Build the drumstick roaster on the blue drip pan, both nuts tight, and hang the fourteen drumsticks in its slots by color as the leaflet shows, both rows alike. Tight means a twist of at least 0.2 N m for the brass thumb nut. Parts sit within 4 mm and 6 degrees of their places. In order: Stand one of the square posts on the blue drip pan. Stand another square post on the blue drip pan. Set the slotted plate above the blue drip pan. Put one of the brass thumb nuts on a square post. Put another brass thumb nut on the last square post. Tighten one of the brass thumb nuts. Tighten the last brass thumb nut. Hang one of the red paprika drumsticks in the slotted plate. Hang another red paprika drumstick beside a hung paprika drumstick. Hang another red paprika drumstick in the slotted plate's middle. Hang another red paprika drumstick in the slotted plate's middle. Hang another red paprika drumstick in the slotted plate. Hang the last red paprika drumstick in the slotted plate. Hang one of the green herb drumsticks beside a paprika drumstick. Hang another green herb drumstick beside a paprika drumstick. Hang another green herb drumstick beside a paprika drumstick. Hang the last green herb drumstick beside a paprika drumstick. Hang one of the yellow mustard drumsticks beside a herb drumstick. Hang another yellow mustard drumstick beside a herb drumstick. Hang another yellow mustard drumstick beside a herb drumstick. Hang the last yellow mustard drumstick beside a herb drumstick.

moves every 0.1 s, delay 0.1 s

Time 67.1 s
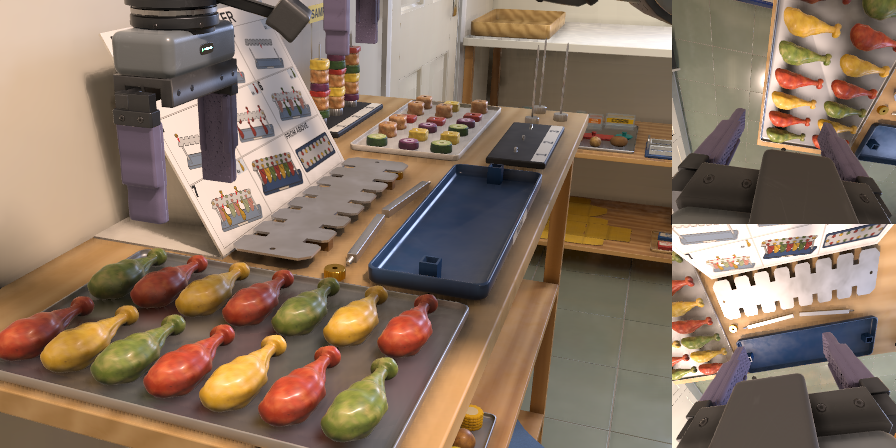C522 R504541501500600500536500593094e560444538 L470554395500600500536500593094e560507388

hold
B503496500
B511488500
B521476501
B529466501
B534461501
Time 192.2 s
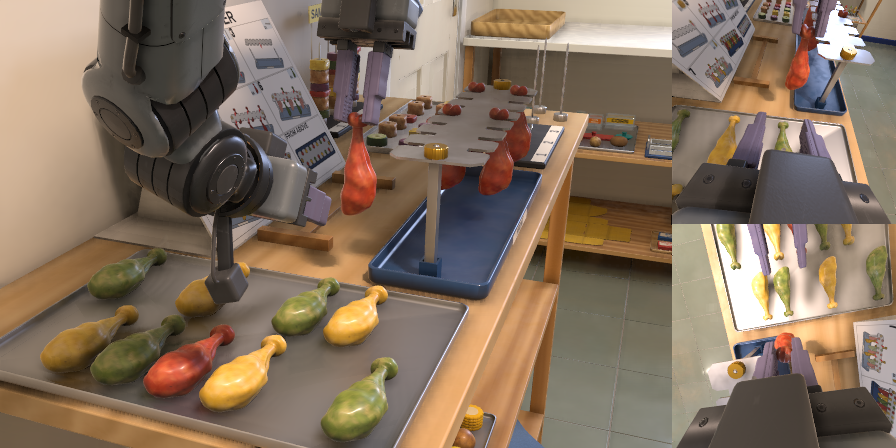C522 R505555458488594468407500536020e537466547 L486571426528562573592504461045e486468330

R508510519 L480517476469500512500
R508508515e511498512 L480516476469500512500
R508505511e508497509 L479515476470500511500
R509503508 L479514476470500511500
R510502505 L479515478472500511500e483510528
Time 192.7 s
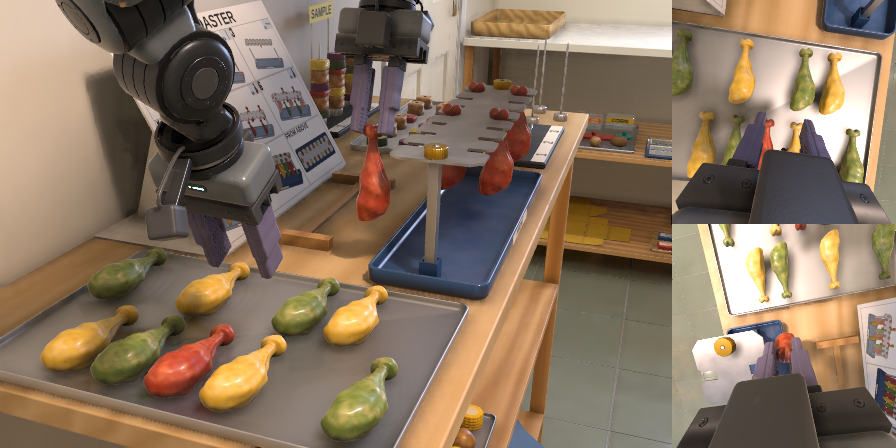C522 R510559465488594468407500536020e543466553 L476578413512594531592502460045e479467336

R510501503 L483518483478500509500
R508500502 L488521488484500506500
R506500501 L496520493491500503500
R505500501 L499515498
L500508500499500500500
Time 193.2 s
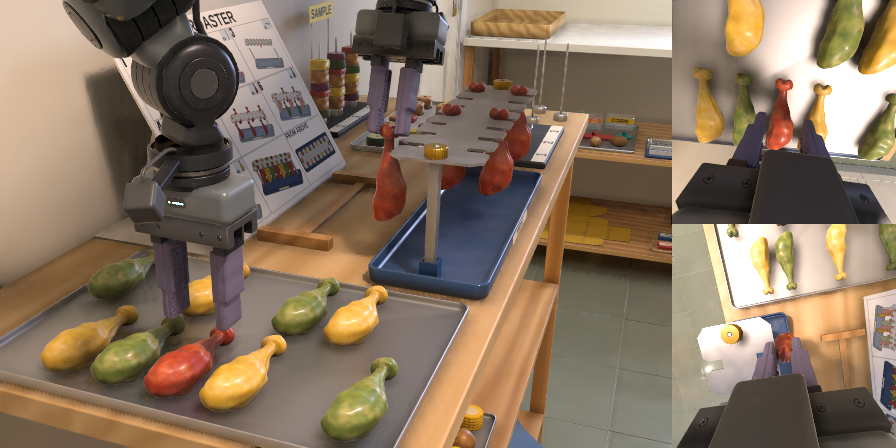C522 R514559466488594468407500536020e546467555 L469588406500600501591500459045e476473346

hold
L500500500
R500500500
hold
hold
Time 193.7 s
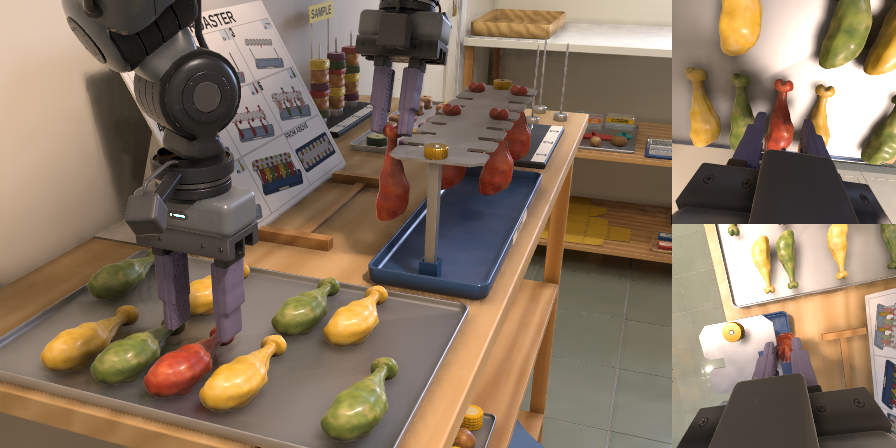C522 R515559466488594468407500536020e546467555 L469589406500600500591500459045e476473347

R501500500 L500502501500500500496
R503500500 L499504501
R506499499 L499507502
R509499497 L499510502
R511500496 L499511502500499500500
R512501495 L500511501
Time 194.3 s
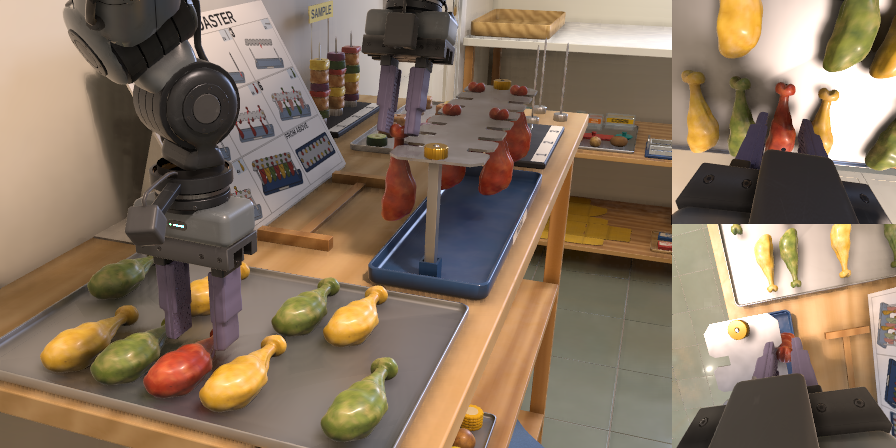C522 R518559466488594468407500536020e547468556 L469593407500600500591500459041e476476349

R511501496 L500510501
R508502498 L500510501
R504502499 L499507500
R502502500 L500504500
hold
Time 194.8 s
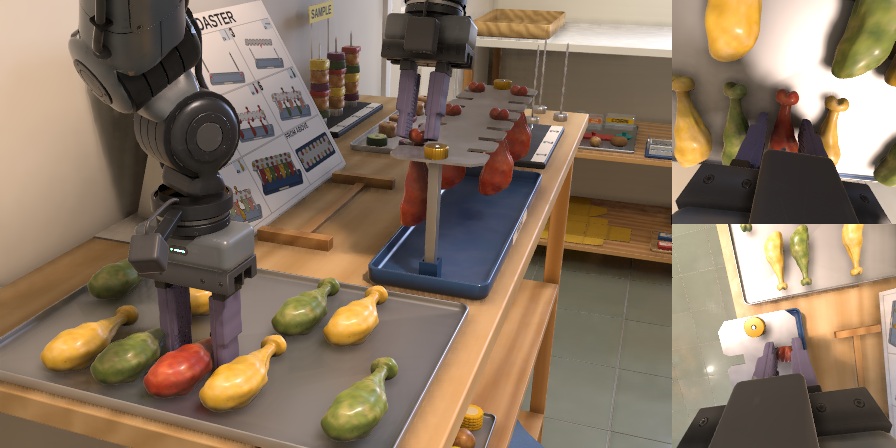C522 R522560464488594468407500536020e549469556 L469598407500600500592500460041e477478351

L501501500
hold
L500500500
R500500501500500500512 L499500500500500500496
hold
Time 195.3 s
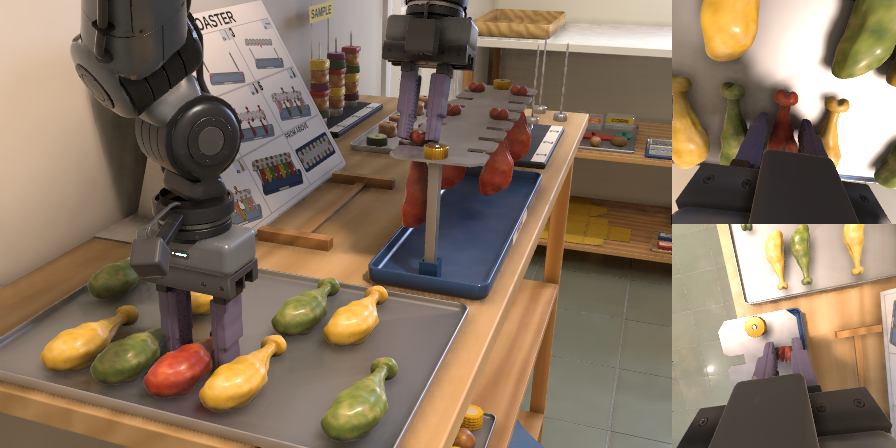C522 R522561464488594468407500536020e549469556 L469599407500600500592500460041e477478351

L500500501
hold
hold
L500500500500500500496
hold
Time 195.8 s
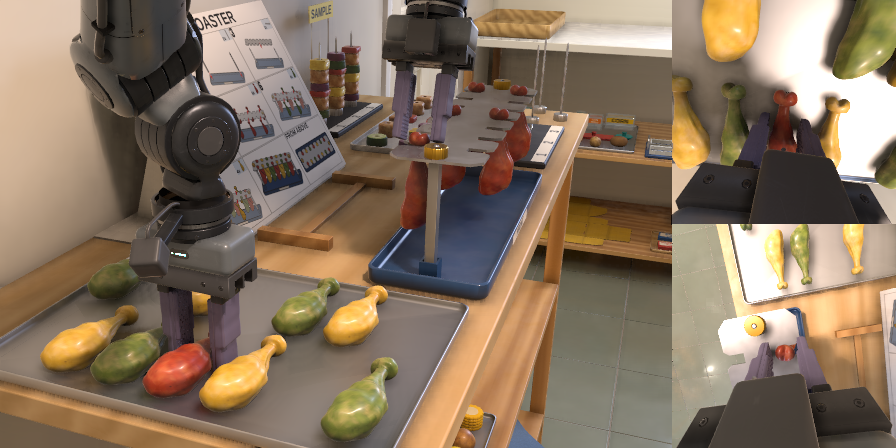C522 R522561464488594468407500536032e549469556 L469599407500600500592500460033e477478351

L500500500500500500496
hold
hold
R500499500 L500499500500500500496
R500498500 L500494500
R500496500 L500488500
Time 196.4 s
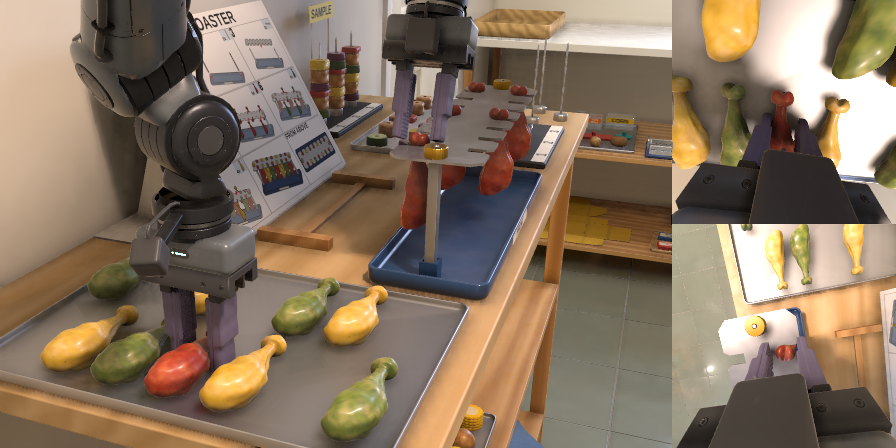C522 R522560464488594468407500536032e549469556 L469597407500600500592500460031e477478351

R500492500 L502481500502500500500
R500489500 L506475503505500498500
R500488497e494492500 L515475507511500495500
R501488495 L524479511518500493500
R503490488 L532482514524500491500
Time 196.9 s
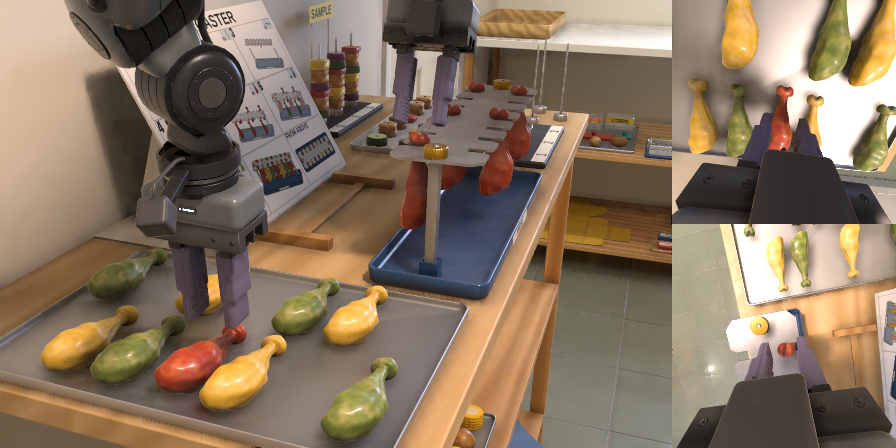C522 R522554463488594468407500536032e547466556 L475585410506598516592501460028e478470340

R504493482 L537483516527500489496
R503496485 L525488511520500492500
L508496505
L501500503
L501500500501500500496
